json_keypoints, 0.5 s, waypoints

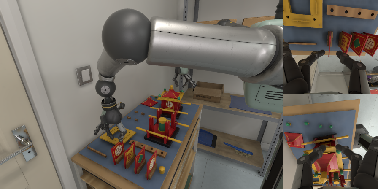R 472 -344 192, 1 0 -100, -100 0 -1, 26, tips 0 -23 145, 23 102 129, 0 21 147, -23 103 129. L 567 286 137, -8 0 -100, -100 0 8, 30, tips 0 25 145, 23 -103 129, 0 -23 146, -23 -102 129. Base. Camera 188 670 556, 48 -79 -39, -86 -51 -5
{"right": {"points": [471.0, -344.6, 312.3, 494.7, -344.4, 192.5, 448.7, -344.4, 192.2], "thumb": [0.0, -22.6, 145.1], "index": [23.0, 102.3, 129.4], "middle": [0.0, 21.1, 146.6], "ring": [-23.0, 102.6, 129.0]}, "left": {"points": [576.4, 286.3, 256.3, 542.4, 286.6, 138.5, 592.3, 286.4, 134.7], "thumb": [0.0, 24.6, 144.6], "index": [23.0, -102.7, 128.9], "middle": [0.0, -23.1, 146.1], "ring": [-23.0, -102.4, 129.1]}, "base": [0.0, 0.0, 0.000]}

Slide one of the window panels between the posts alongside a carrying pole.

{"right": {"points": [470.9, -344.7, 312.3, 494.5, -344.5, 192.4, 448.7, -344.5, 192.2], "thumb": [0.0, -22.5, 145.2], "index": [23.0, 102.4, 129.7], "middle": [0.0, 20.9, 146.6], "ring": [-23.0, 102.6, 129.1]}, "left": {"points": [577.2, 285.7, 244.9, 546.5, 286.0, 126.9, 589.8, 285.8, 123.6], "thumb": [0.0, 20.6, 144.6], "index": [23.0, -103.0, 128.5], "middle": [0.0, -19.1, 146.1], "ring": [-23.0, -102.5, 129.0]}, "base": [0.1, 0.0, 0.000]}
